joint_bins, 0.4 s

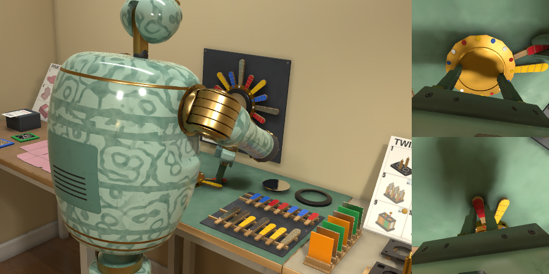R joints 68 2 -71 59 100 -100 -43, 514 34 18, -14 22 -97, -82 -57 -1, 19. L joints 102 28 -125 105 102 -67 90, 443 142 28, 0 0 -100, -9 -100 0, 81. Torso joints 302. Base. Camera -728 -812 667, 76 56 -31, 60 -80 5

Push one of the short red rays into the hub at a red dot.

127 122 125 131 125 129 136 1 128 128 128 128 128 128 128 202 128 128 128 128
